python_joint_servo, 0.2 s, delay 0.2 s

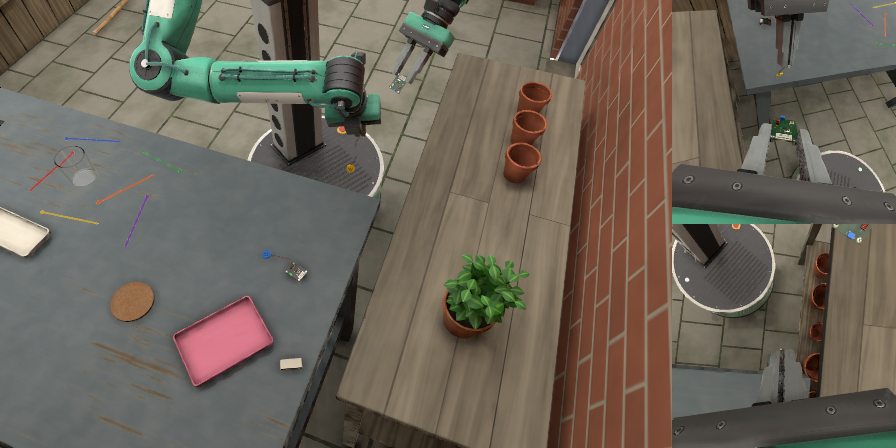R joints 33 42 -45 104 73 -91 85, 497 -193 159, -16 35 -92, 65 74 17, 3. L joints 23 22 -44 117 -128 74 -23, 458 -36 214, 12 -69 -71, -98 -17 0, 29. Torso joints 821. Camera 1060 -678 902, -44 33 -84, 59 80 0
right.servo_j([0.574, 0.730, -0.785, 1.823, 1.281, -1.581, 1.477])
right.gripper.move(0.003)
left.servo_j([0.399, 0.377, -0.774, 2.048, -2.233, 1.293, -0.397])
left.gripper.move(0.029)
torso.move(0.821)

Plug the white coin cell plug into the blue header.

right.servo_j([0.526, 0.690, -0.744, 1.864, 1.265, -1.548, 1.807])
right.gripper.move(0.000)
left.gripper.move(0.019)
